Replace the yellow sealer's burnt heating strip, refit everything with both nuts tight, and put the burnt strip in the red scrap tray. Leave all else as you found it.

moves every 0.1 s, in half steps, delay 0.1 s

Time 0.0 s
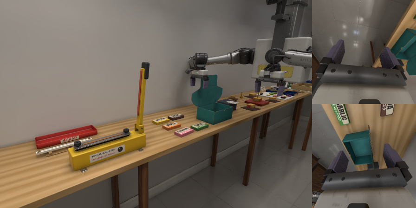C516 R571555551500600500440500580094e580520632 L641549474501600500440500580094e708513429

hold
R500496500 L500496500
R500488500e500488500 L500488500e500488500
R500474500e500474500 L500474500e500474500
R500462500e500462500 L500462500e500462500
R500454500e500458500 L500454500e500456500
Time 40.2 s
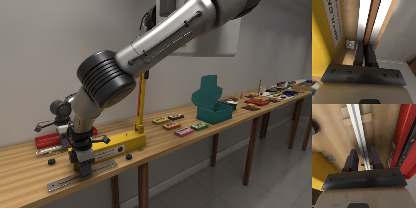C516 R390611449500600500440500580034e444536504 L433613401500600500560500420009e472515352

hold
hold
R500500500500500500466
hold
hold
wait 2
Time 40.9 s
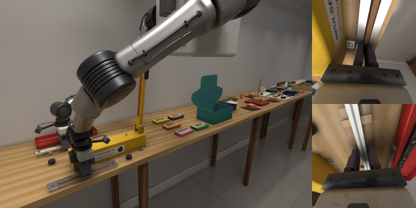C516 R390612449500600500440500580027e444536504 L433613401500600500560500420009e472515352

hold
hold
hold
R500488500
R500466500
R500440502
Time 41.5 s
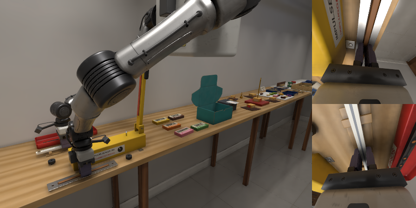C516 R390611449500600500440500580015e444536504 L433613401500600500560500420009e472515352

R500420502
R514414496
R535418488
R560438482
R582468477
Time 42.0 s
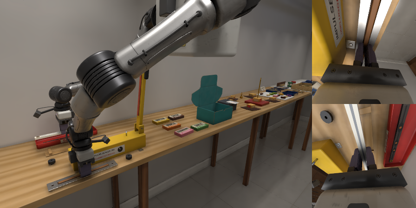C516 R392593449499600500440500580015e443532513 L432613401500600500560500420009e472515352

R593488474e524514515
R595498472e525516509
R593500474
R595500474
R597500471
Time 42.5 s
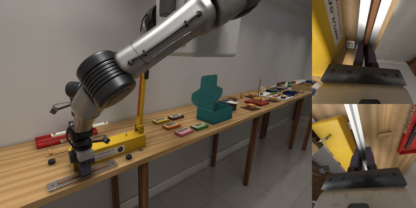C516 R415586443500600500440500580015e450536517 L433613401500600500560500420009e472515352

R595500472
R580506478
R558512482
R535516489
R516514496
